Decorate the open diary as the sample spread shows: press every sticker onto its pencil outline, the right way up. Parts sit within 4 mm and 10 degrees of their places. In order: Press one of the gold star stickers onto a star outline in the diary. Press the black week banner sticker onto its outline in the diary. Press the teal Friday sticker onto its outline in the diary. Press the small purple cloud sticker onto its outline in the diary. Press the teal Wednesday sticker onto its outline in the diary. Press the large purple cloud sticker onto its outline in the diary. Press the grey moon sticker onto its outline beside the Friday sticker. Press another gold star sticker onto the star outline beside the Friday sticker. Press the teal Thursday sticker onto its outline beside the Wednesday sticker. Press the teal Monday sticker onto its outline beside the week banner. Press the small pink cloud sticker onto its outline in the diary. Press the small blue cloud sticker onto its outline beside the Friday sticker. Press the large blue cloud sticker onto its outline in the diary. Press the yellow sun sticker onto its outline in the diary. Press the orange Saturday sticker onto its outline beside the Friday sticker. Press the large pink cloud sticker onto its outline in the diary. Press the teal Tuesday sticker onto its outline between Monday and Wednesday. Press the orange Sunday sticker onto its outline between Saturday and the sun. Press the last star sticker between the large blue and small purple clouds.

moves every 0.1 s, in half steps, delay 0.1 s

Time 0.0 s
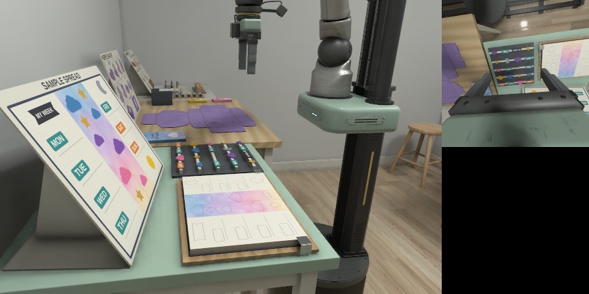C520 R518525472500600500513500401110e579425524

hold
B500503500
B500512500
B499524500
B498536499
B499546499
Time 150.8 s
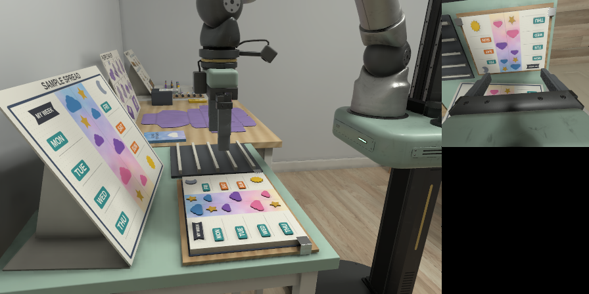C520 R500548391500600500516500401109e565444435

done
